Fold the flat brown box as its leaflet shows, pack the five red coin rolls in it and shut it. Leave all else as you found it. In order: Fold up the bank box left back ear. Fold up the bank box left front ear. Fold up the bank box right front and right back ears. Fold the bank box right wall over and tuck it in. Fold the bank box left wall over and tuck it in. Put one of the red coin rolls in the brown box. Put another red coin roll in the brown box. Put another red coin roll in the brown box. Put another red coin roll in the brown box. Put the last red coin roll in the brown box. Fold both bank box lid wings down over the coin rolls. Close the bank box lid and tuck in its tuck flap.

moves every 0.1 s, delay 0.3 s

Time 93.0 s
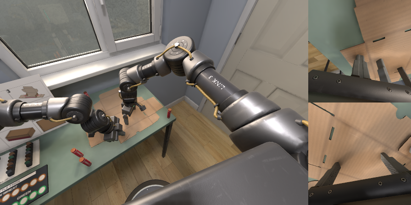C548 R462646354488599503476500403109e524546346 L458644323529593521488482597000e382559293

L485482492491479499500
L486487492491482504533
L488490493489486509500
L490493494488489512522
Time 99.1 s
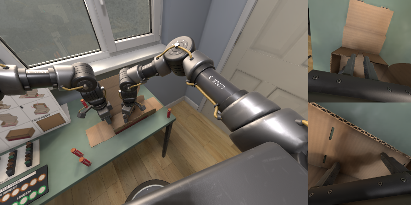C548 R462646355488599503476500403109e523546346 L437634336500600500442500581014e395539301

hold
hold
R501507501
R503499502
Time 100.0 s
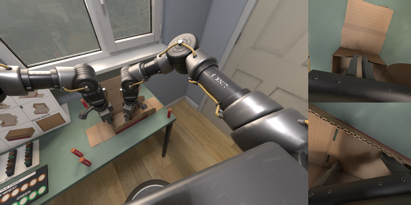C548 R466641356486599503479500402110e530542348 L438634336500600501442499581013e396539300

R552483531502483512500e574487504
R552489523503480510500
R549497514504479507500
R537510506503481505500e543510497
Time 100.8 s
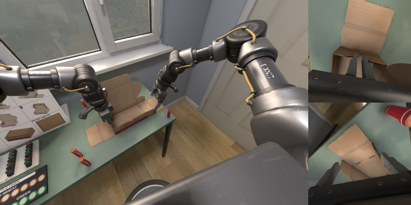C548 R499633371462592497522506403110e575538351 L437634336500600501442499581013e395539300

R474508517502488501500
R478505508503481501500
R482503499503478501482
R487501489503482502500
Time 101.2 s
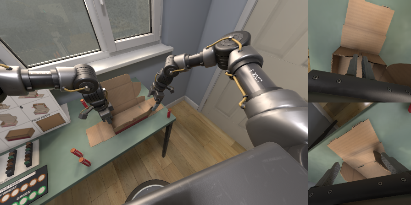C548 R492639377462592494532508406110e566544353 L438634336500600501442499581013e396539300

R491501483502489502465
R493501482
R492501484500499500476 L498511498
R489500488
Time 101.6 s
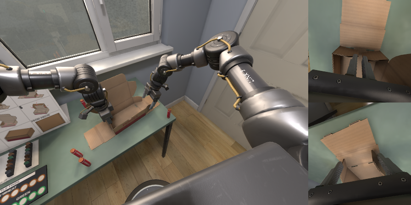C548 R487639373462592489553513416073e561544352 L438634336500600501442499581013e396539300

R485501489500500500489e491497500
R482501488
R481501487500500500519
R480501487
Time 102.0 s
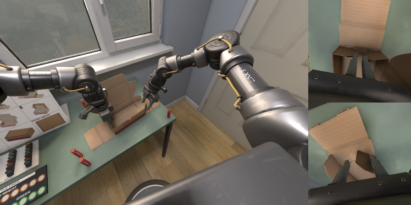C548 R483639368462592490553513416048e559543352 L438634336500600501442499581013e395539300

R479501487500500501537
R481501488
R482501490499501500526
R489501494
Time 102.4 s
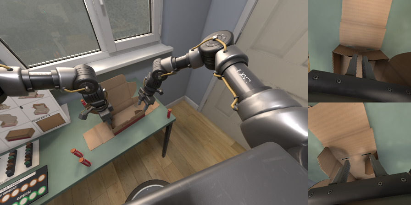C548 R476639363462592490554514417075e554544352 L437635336500600500442500581015e395539300

R493501496499501500500
hold
R498502500
hold
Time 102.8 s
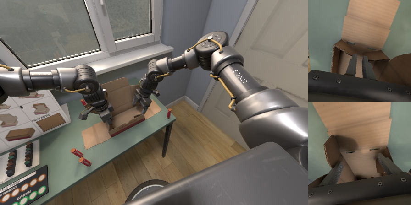C548 R473639361462592490554513417093e552544352 L438635336500600500442500581015e396539300

hold
R506502502500502500494 L497509500
R514502504500503500490 L495509498500501500500
R527501511500504500500 L492509496500502500500
R536500518499503500500e530495500 L490509494500502500500
R540499525 L488509492500502501500
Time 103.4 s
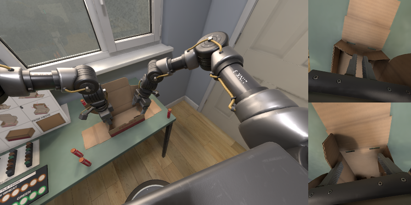C548 R474639361461592490553514416083e554544352 L438635336500600500442500581015e395539300

R534498529500501499500 L488509492499503501500
R517499529 L490510493
R497500525 L492512495
R481503511
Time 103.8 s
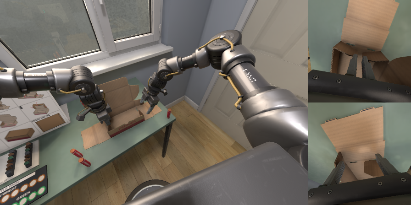C548 R488639368461591491550513414083e565543352 L435634334500600501445499583013e392539298

R476504495 L495513496499500500500
R481503480500500500500
R490502472500500500487e502498500
R494501475e503497500
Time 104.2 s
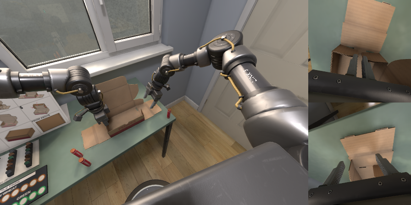C548 R487639375461592491549513414083e560544353 L434634333500600501446499584013e391539298

R492501481500500500466e499498500
R487501486e493500500
R484501488e490501500
R482500490e485499499
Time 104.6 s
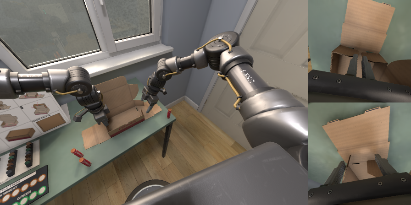C548 R482640366461592492549513414065e560544353 L433635333500600501446499584013e390539298

R481501489499500500518
R481501489
R481500490500500500536
R484501492
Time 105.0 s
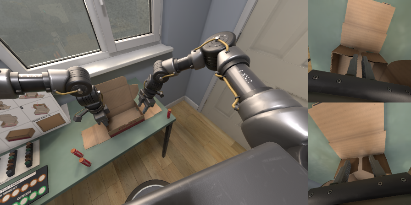C548 R477639361461592492549513414049e555543352 L433634333500600501446499584012e390538297

R487501494500499500518
R490501496
R494501498
hold
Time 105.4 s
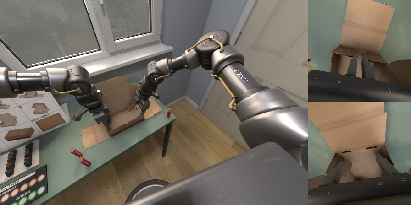C548 R470639356461592492550513414094e550543352 L433633333500600501446499584013e390538297

R498501500
hold
hold
hold
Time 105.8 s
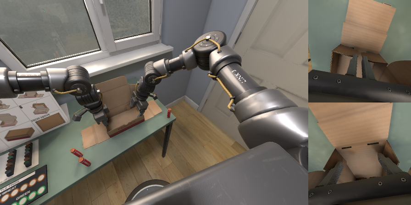C548 R469639356461592492550513414094e549544352 L433633333500600501446499584013e390538297

R499501500500501500491
R500501500
R502501500500500500490
R512501506500500500490
R523501513500499499490
R535501520501496498474
R539501522503491496460e521489500
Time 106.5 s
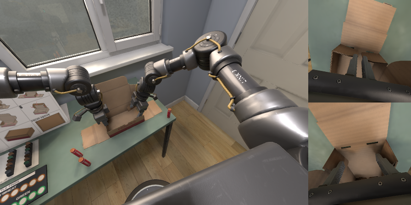C548 R470639355461592492550514414077e551544352 L434633333501600501446499584013e390538297

R537500519507481491470e508487499
R532499515511470486460e492486498
R529499512514464483469e485489498
R528499511515461483500e481487497
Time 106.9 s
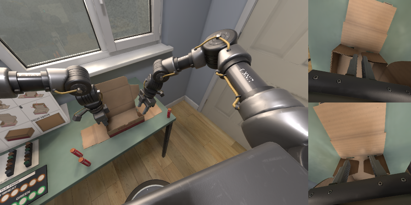C548 R484639362465593492557514419038e559541352 L433634333500600501446499584013e390539297

R527500513513458484500e486492498
R527503515510455486500e492498499
R525506518505452490500e498502500
R525510519501449493500e505510502
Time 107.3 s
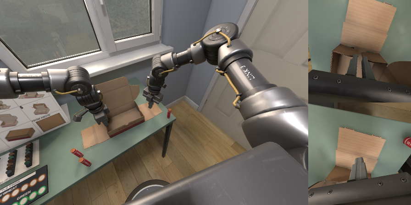C548 R496638367488599499591510460000e553536351 L434634333501600501446499584013e390539297

R521513518499454495500e507516503
R517517515499462496500e503514502
R509517510500476497500e498510501
R501515504500489499500
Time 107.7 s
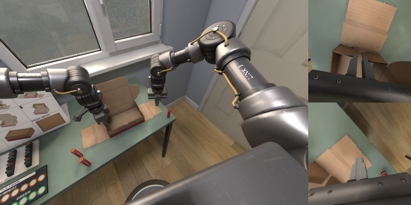C548 R507641374500600502597499525000e555540352 L434634333501600501446499584013e390538298

R495509499500497500500
R494506497
R493502497
R492502497
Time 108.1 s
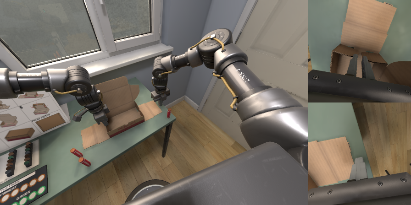C548 R510646377503600502586497551000e554543352 L434634333501600501446499584013e390538297

hold
hold
hold
R496500500
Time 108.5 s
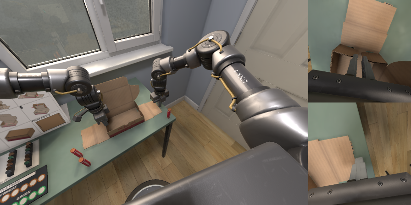C548 R508647376503600502585496552000e552543352 L433634333500600501446499584013e390538298

R496498500
R495493499499500501500
R494488498498500503500
R492484497494500508500
R488481495491500515500
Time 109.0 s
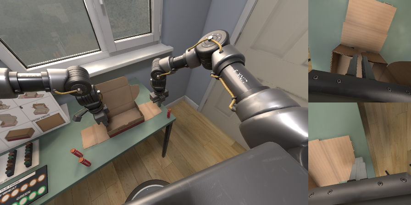C548 R508646376503600502585496552000e552543352 L433634333500600501446499584013e390538297

R484480493488500521500
R480481491486500524500
R478486489485500524500
R478490489487500521500
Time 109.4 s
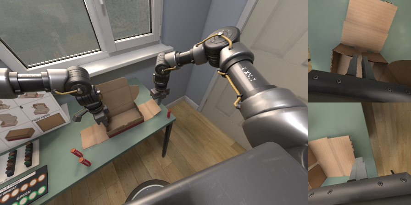C548 R505638374486599492584516551000e563541352 L433634333500600501446499584013e390539297

R480498489491500515500
R483502491496501509500
R487497494502503504500
R490489495507504502516
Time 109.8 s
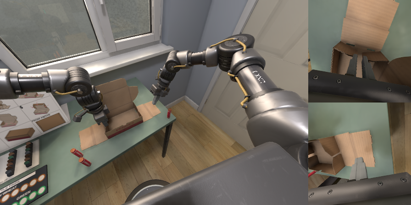C548 R497634369459588476575547546000e573547352 L433635333500600501446499584013e390539297

R493486497508505502500
R494490497507504502533
R495493499506504503500
R494496499506504503526
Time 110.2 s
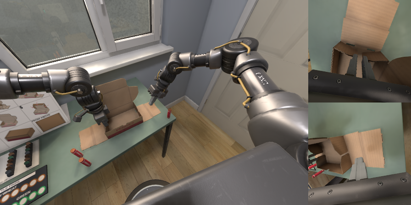C548 R493631366454588484575548546010e577547351 L434635333501600501446499584013e390539297

R494499499506504503500
R490500498506503503521
R487501498505503504500e500502500
R482503497506504504515
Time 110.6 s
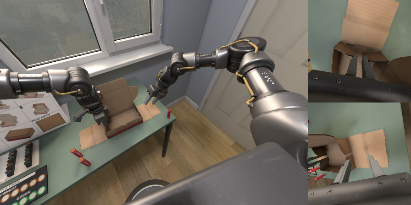C548 R491629365450587494576547545051e581547350 L433635333501600501446499584013e390539297

R475506495507505504500
R470509492508505505500
R472510493507504504500
R478509495505503503500
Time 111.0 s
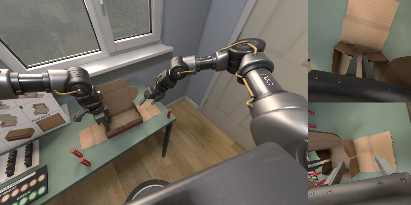C548 R484630364445584504576547545080e579549351 L433635333501600501446499584013e390539297

R488505499
hold
R499501501
hold
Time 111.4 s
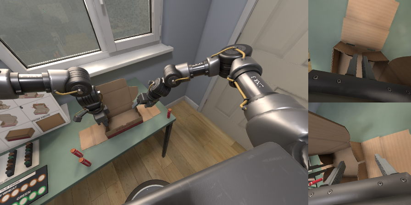C548 R476633361442581513576547546080e574554352 L434635333501600501446499584013e391539297

hold
hold
hold
R499501502
R498501502
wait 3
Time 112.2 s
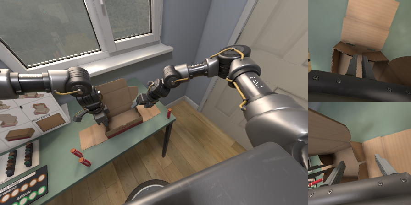C548 R476633361442581513576547546080e574554352 L434635333501600501446499584013e390539297

R505501503500499497492 L495510497
R511501505499499494474 L493509496499501500500
R518500508499498490500 L489509494499502501500
R523501510498497487470 L486509492499502501500
R526501511498496485500e491477500 L485509491
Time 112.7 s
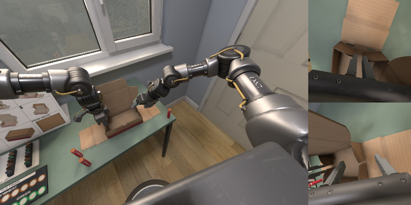C548 R478633362445583512577545546067e573552352 L433635332501600501446499584013e390539297

R528503512497497483480 L487511492498502500500
R531509515497497480500 L491514495
R534516517496497478477 L495515498
R537521520496498477500 L499516500
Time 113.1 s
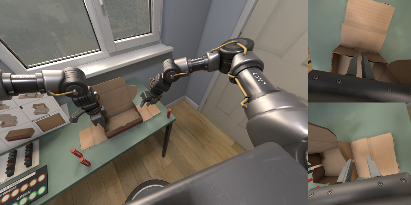C548 R487633366459591508581533549030e570544352 L430634331500600502448499586013e386538295

R535523520496498477500 L500516501
R527523516498499481500 L500516501
R516523510500499487500
R506518504500500493500 L497517499
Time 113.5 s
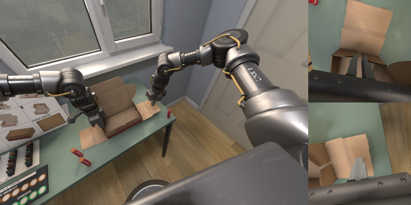C548 R501639373487599503586510550000e559542353 L429634330500600501449500586012e387539296

R499513501500500497500
R494507499
R492505498
R491503498
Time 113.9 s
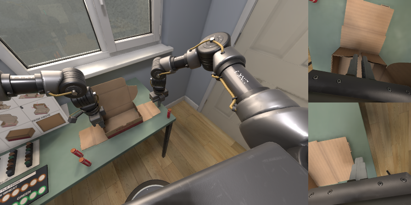C548 R507646376503600502586497551000e552546353 L430635331500600501449499586012e387539296

R490503498
hold
hold
R494501500
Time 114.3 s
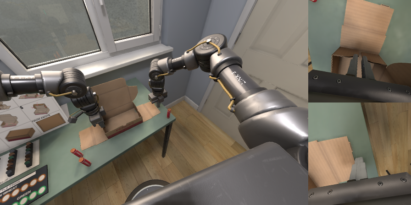C548 R505647375503600502586496551000e550546353 L429635331500600501449499586012e387539296

R494499500
R494495500
R494491500498500503500
R492487499496500506500
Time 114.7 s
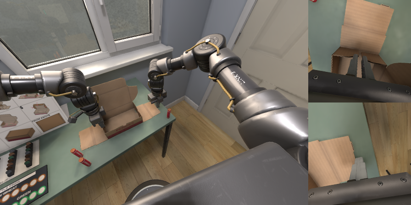C548 R505647375504600502586496551000e550546352 L429635331500600501449499586011e386539296

R490485498494499510500
R489486497494499511500
R489490497494500511500
R491495498496500507500
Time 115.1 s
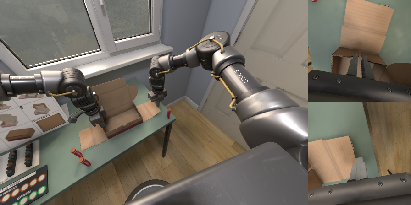C548 R504641374496600497586505551000e554543353 L429635331500600501449499586011e386539296

hold
hold
R494501500
hold
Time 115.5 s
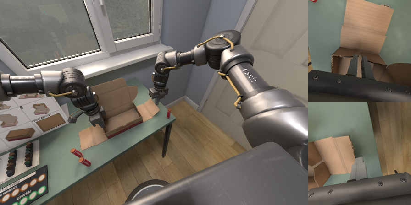C548 R503639373489599494585513551000e560543353 L429635331500600501449499586012e386539296

R493501500498500502500
R489499497495500507500
R484496494492500514500
R476495489488500521500e528512500
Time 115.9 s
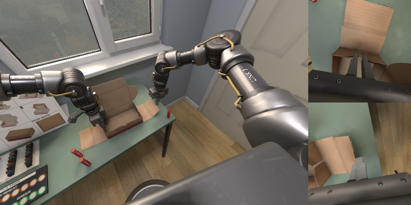C548 R503639373488599493585513551000e560543353 L429635331500600501450499586012e386539296

R469496485487500524500e527519499
R472494486492501518500
R477490489499502512512
R482485491504504507500
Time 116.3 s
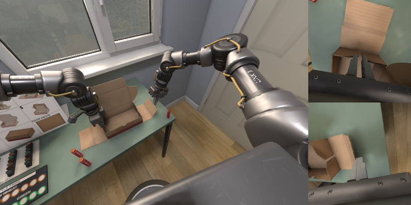C548 R495636369463590479578543546000e569547353 L430634331501600501450499586011e387538296

R488484494507505505529
R492488496508504504500
R494495497506503503523
R493500498505503503500
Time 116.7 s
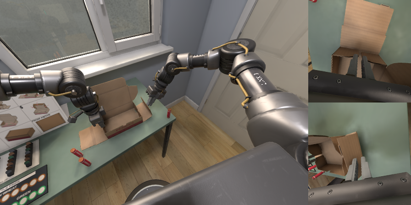C548 R490631365454588485576547545025e576548352 L429634331500600501450499586012e387538296

R490501498505504503523
R487501497506504504500
R481503497507504504519
R474508496507505504500
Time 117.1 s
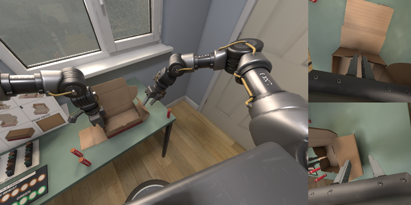C548 R488629364449586495576547545061e579548351 L429634331500600501450499586012e387538296

R467511494508505504500
R470512495507504504500
R476510497505503503500
R487507500
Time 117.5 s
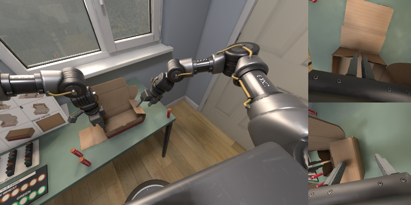C548 R479630361444583507576547545081e576552352 L429634331500600501450499586012e387538296

R494505502
hold
hold
R498502502501501499490
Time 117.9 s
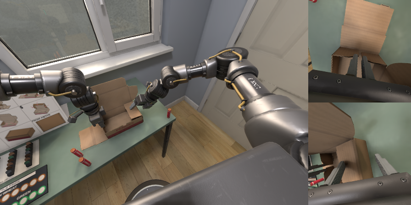C548 R473632360442580513575548545080e572556353 L429634331500600501450499586012e387538296

R494501503503502498500
R490499503506502497476
R485500505509503497500
R483503506513505496500e469493503
